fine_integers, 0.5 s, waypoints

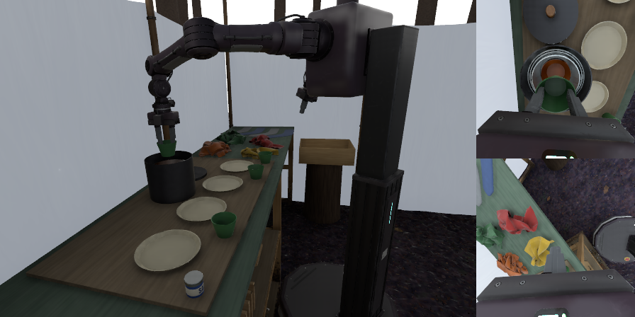R 438 -297 1065, 31 0 -95, -95 -1 -31, 0. L 488 509 1032, 0 0 -100, -83 -56 0, 45. Base. Camera -447 923 1266, 73 -61 -30, -65 -76 -4
43783,-29703,106534,-20577,20441,-3211,0,48803,50868,103173,-27787,14656,-27,4494,0,0,0

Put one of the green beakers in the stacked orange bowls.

43799,-29688,106523,-20578,20439,-3223,0,48793,50839,93612,-27790,14661,-7,4731,-2,11,2
